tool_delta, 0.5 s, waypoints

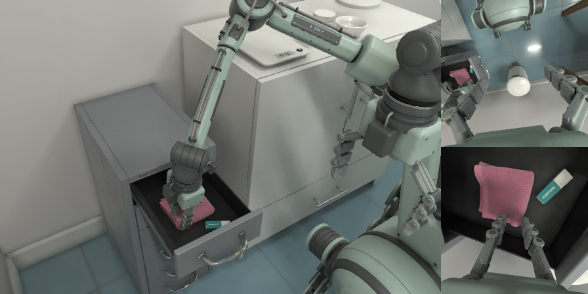R -81 726 616, -13 97 20, 53 24 -82, 32. L 231 413 383, 0 100 0, 54 0 -84, 116. Camera 1283, 1 63 77, 100 -2 0

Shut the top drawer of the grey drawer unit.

R502492487496500500500 L500500500
